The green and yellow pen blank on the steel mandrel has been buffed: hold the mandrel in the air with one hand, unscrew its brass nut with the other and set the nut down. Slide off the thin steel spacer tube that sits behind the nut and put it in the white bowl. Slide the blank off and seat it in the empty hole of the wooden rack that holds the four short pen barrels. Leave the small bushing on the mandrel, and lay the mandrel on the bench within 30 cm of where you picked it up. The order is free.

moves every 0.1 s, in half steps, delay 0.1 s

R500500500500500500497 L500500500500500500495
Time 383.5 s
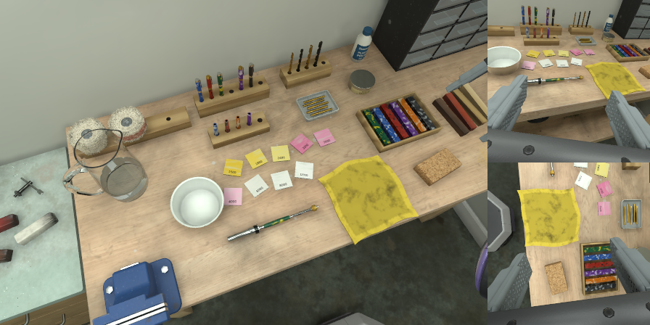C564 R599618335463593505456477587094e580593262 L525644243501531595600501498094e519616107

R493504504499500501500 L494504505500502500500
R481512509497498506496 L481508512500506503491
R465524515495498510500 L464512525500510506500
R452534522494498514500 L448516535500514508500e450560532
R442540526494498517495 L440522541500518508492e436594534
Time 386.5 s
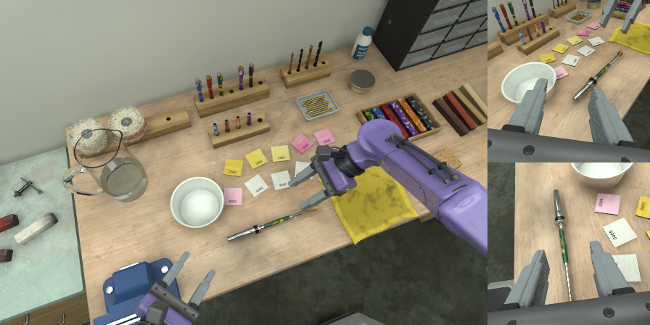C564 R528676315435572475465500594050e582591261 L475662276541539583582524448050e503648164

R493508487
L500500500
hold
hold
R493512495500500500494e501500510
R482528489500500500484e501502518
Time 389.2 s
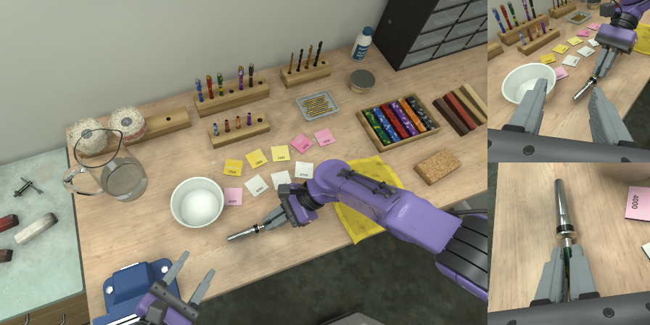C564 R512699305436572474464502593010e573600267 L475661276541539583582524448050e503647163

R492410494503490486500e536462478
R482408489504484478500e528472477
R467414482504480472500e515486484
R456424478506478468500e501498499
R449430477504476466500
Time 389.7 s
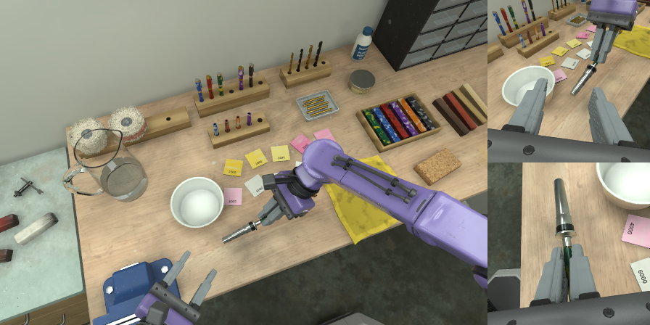C564 R508680303451582470455506589010e580593263 L476659275540539583582524448050e503646163

R449432477506476465500
R447432475506476465500
R447432475507476466500
R449432477506478468500
R453436478506480471500
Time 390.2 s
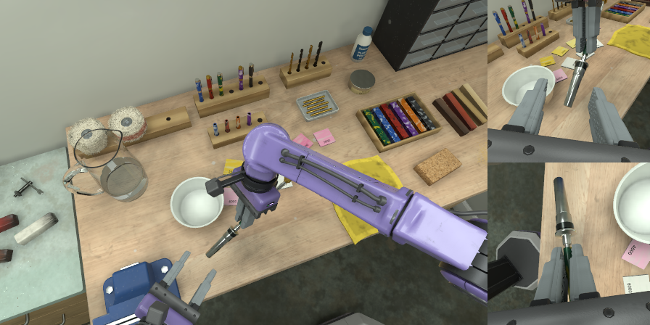C564 R496665298483593468441517579010e574599266 L476659275540539583582524448050e503646163

R464450484502484476500
R475464490502488485500
R489480497502494493500
R497488500
L501498499
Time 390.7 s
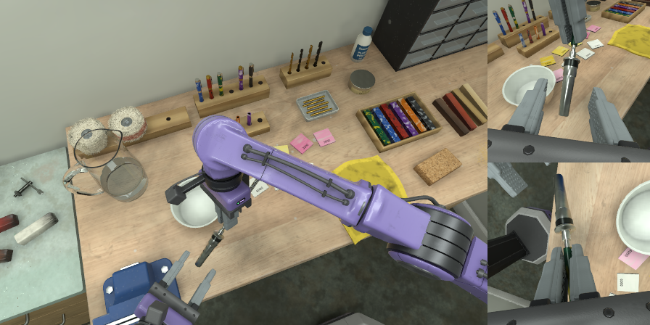C564 R490656295501595470436524573010e565614276 L476659275540539583582524448050e503646162

hold
hold
hold
hold
hold
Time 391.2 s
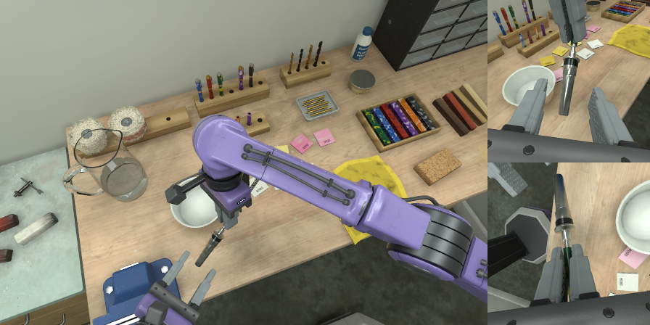C564 R490656295501595470436524574010e565614277 L476659275541539583582524448050e503646163

L505504509500500500493
L509510519500500500486
L517518536
L521524546
L523524546
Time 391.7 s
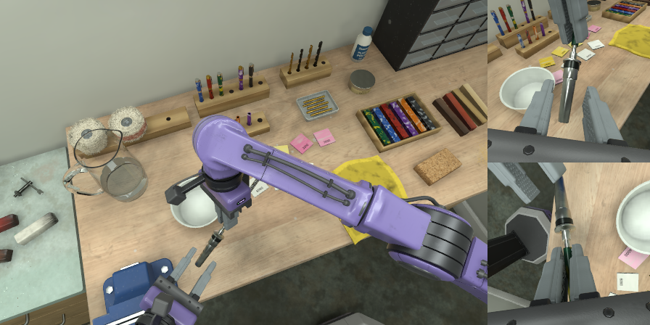C564 R490656295501595470436524573010e565614276 L478661279541539583582524448036e504647165

L520520539
L513512526
L508508517
hold
hold
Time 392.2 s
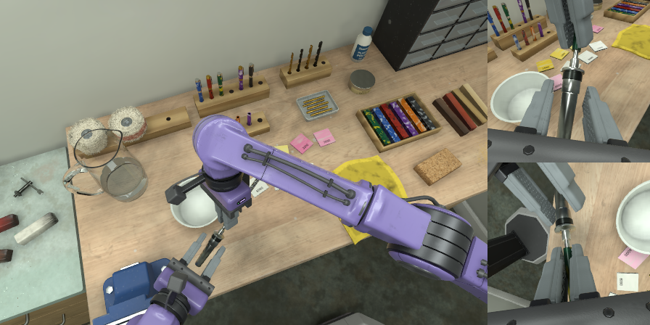C564 R490656295501595470436524573010e565614276 L481665287541539583582524448036e507649172

hold
L501498499501498499464
hold
hold
hold
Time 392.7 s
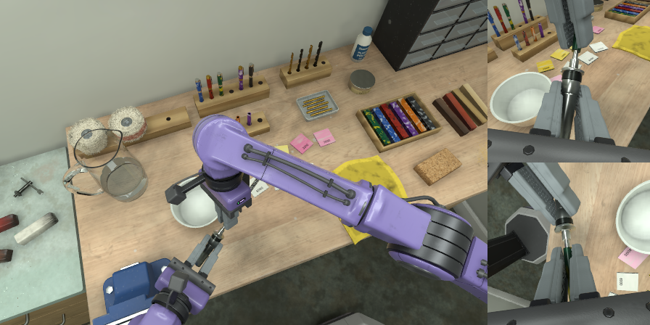C564 R490656295501595470436523574010e565614276 L481665287540538583583524449019e506649172

hold
hold
L500500500500500500500
R501500499500500500526
hold
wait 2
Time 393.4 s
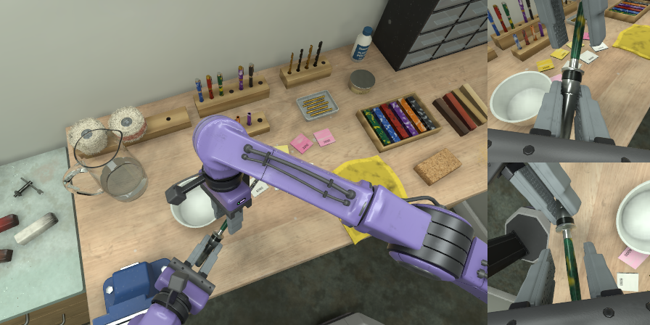C564 R490656295501595470436524573036e565614276 L481665287540539583582524449019e507649172

R500498500500500500506
R500486503
R500474508497502500503
R504460516496504501500
R509456522494506503500e496524522
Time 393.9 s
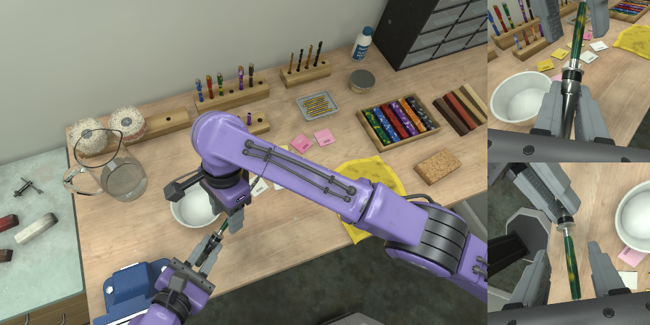C564 R489653296500595469437524574045e565616278 L481665287540539583582524449019e507649172

R516454523491510505500e504500516
R523454528484514506500e521480514
R528454534476520509500e533464524
R531456540471526510500e538458527 L501496499
R531462542470528511500
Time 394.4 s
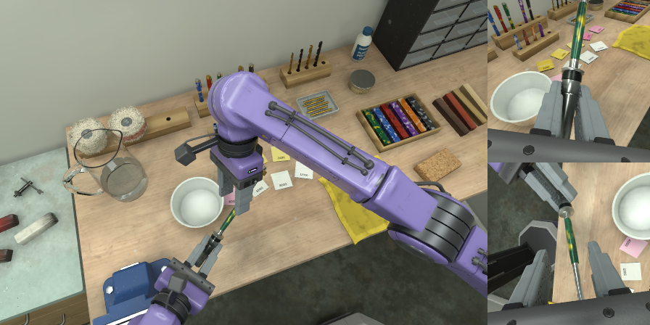C564 R494643302492591459444530577045e567615283 L481665287540539583582524449019e507649172

R532464541470528511500
R534464540471528513500
R534462540473528512500
R535464541473528512500
R534472540470528511500
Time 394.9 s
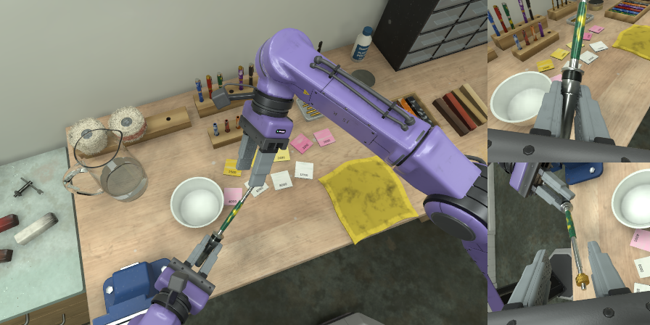C564 R501634312473577443458544580045e578605288 L481665287540539583582524449019e507649172

R535482538470528511496
R537494534470528511500
R538504530473526512496
R534512523474524510500
R526516517478520509500
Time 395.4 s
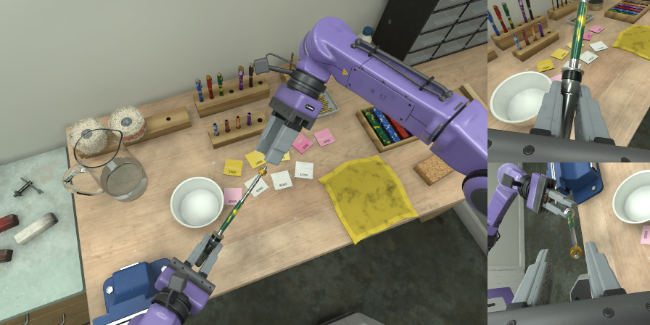C564 R509632320452559435470559575040e589598292 L481665287540539583582524449019e507649172

R514514509484516506500
R506510503e505492493
R501506499496504501500e496496493
Re496500496
hold
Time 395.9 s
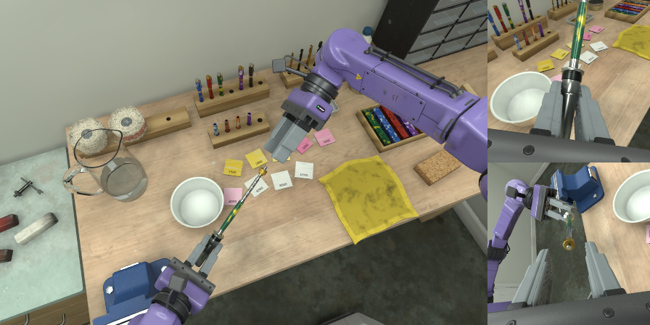C564 R512635322444551435475565572040e593595291 L481665287540539583582524449019e507649172

hold
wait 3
R500498497
hold
hold
R496502493500500500492
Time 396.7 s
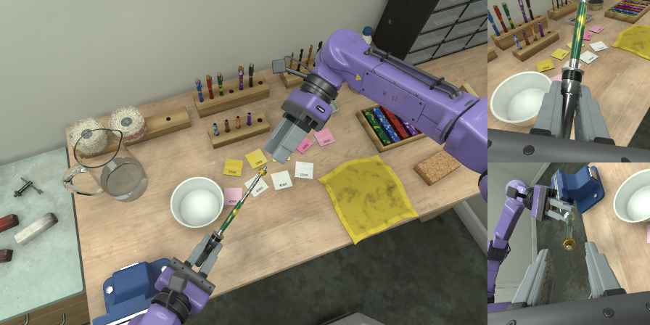C564 R512635322444551434475565572040e593595291 L481665287540539583582524449019e506649172

R493508487501500499488
R485516478
R480520472
R479520471
R479518474
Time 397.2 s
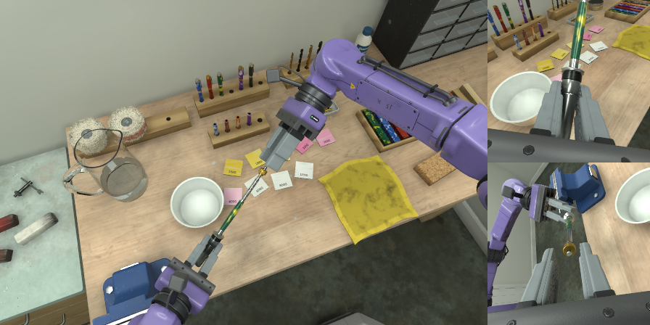C564 R509638318445552435475565572028e591595289 L481665287540539583582524449019e507649172

R485514481
R491510487
R496504493
hold
hold
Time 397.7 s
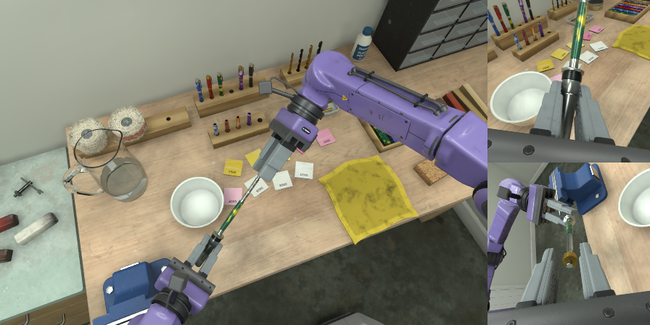C564 R506640314445552435475565572028e589595287 L481665287540539583582524449019e507649172

R500500500501500501472
hold
hold
hold
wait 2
R501498499524478529500e495500494
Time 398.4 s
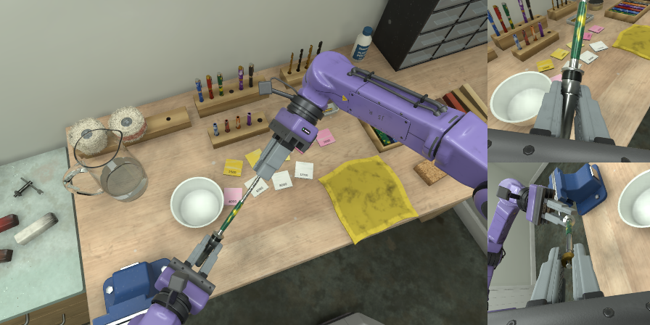C564 R506640314444552435475564572015e589595287 L481665287540539583582524449019e507649172

R501498499550454557500
R501500499567438579500
R501500499571434584500e492502494
R500500500571434584500
R500498500571434584500
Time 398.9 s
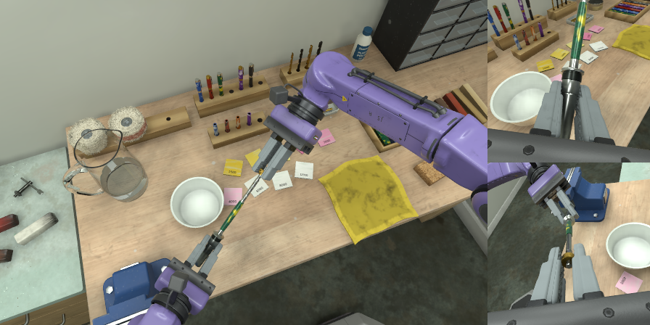C564 R506640314444552435428509569015e588595286 L481665287540539583582524449019e507649172

R500498500571434584500e492502494
R501498499571432584500
R501500499570432585500e488502490
R501500499570434585500
R500500500570434585500
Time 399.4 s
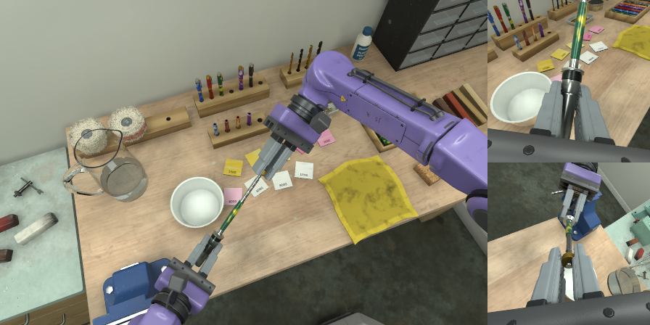C564 R506640314444552435427433509015e586595284 L481665287540539583582524449019e506649172

R500498500571434584500e490504493
R500498500571432584500
R501498499571432584500
R500498497570434585500e488504490
R501498499570434585500
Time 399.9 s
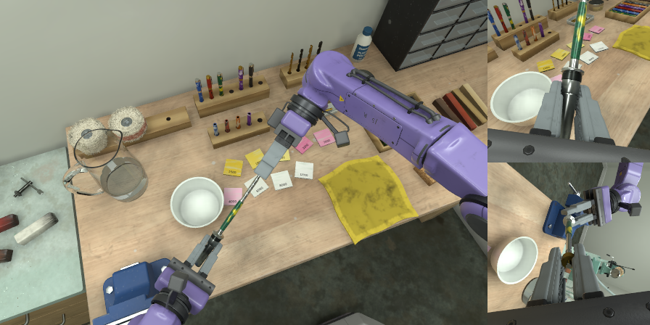C564 R506640314444552435495420440015e584596283 L481665287540538583583524449019e506649172

R501500499570434585500
R500500500571432584500e486508491
R500500500571432584500
R499498499571434584500
R500498497571434584500e486506488
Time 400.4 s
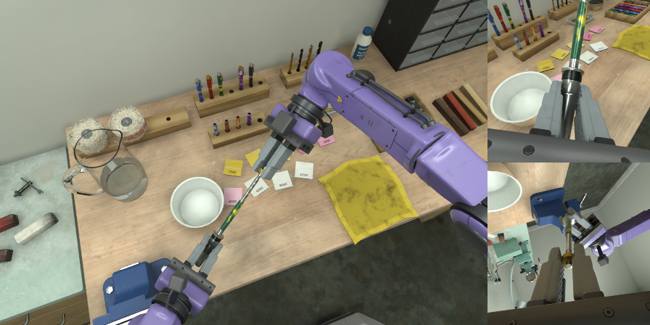C564 R506640315444552435568483428015e581597280 L481665287540539583583524449019e506649172

R501498499571434584500
R501500499570432585500
R501500499570432585500e484510488
R501500499570434585500
R500500497571434584500
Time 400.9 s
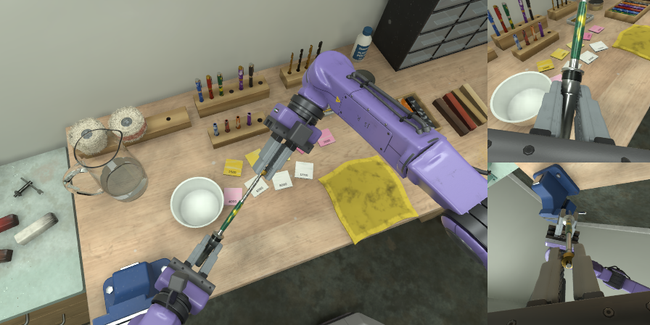C564 R506640314444552435577562484015e578599278 L481665287540539583582524449019e506649172

R500500497571434584500e482512489
R499498499567436579500
R500500500546456556500
R500500500521478526512
R501500499
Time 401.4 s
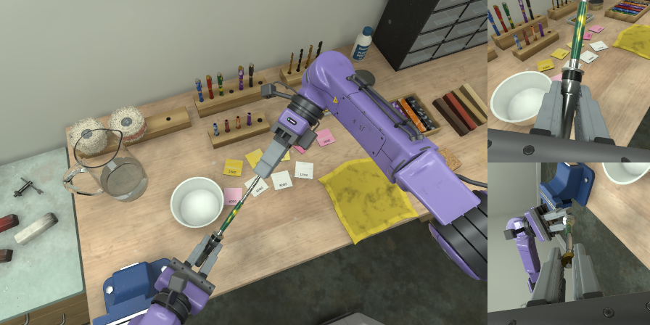C564 R506640314444552435525585546019e575601276 L481665287540539583582524449019e506649172

hold
hold
R501498499496504496500
R500500500476524471500
R500500500450548443500e510492505
R500498500433564421500
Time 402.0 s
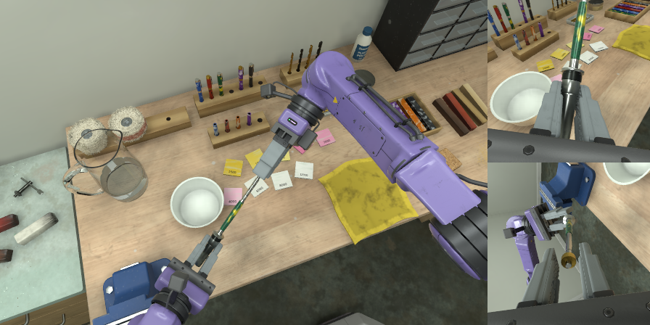C564 R506640314445552435530585542027e575601276 L481665287540539583582524449019e507649172

R501498499427568415500
R501498499427568415500e515490511
R501498499427568415500
R500500500429568413500
R500500500429568413500e512492510
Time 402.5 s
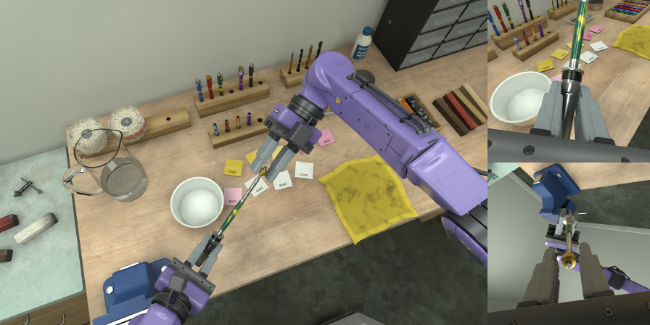C564 R506640314444551435581550470027e578599278 L481665287540539583582524449019e507649172

R503500500427568415500
R501498499427568415500e511494509
R501498499426568413500
R500498500426568413500e511496509
R500500500427568415500
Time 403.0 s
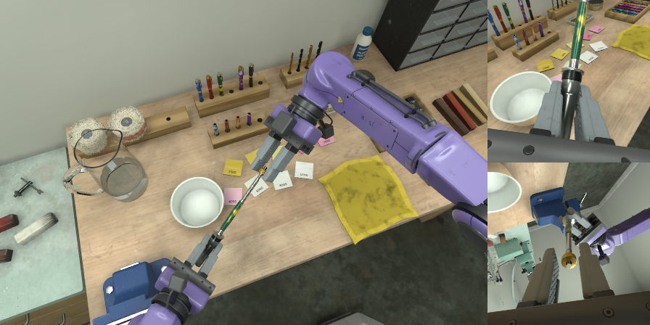C564 R506640314444552435556465424027e582597280 L481665287540539583582524449019e506649172

R501500499427568415500
R501500499427568415500e511496509
R501498499427568415500
R500498500427568415500e507498507
R500498500427568415500
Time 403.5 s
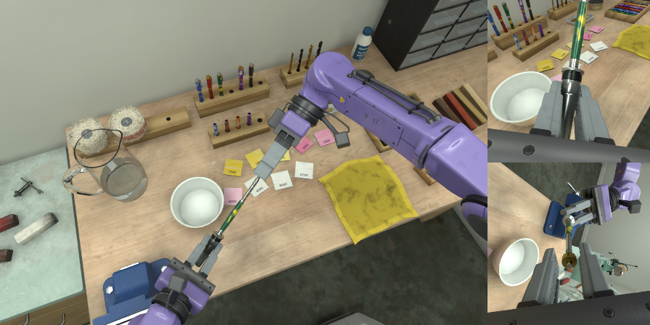C564 R506640314444552435475415454027e585596283 L481665287540539583582524449019e506649172

R501500499426568413500e507498507
R501500499426568413500
R501500499426568413500
R500498500427568415500e507500507
R501498501427568415500
